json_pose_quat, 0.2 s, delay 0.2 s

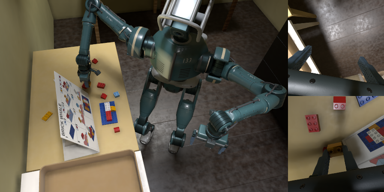R 174 -500 91, -1 -1 -100, 96 26 -1, 31. L 477 246 351, 0 0 -100, 0 100 0, 110. Base. Camera 986 107 1292, -57 -16 -81, -33 94 4
{"right": {"position": [0.174, -0.500, 0.091], "rotation": [0.002, 0.607, 0.795, -0.006], "gripper": 0.031}, "left": {"position": [0.477, 0.246, 0.351], "rotation": [0.000, 0.000, 1.000, 0.000], "gripper": 0.110}, "base": [0.000, 0.000, 0.000]}

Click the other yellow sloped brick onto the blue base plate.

{"right": {"position": [0.185, -0.489, 0.092], "rotation": [0.000, 0.566, 0.824, -0.003], "gripper": 0.001}}
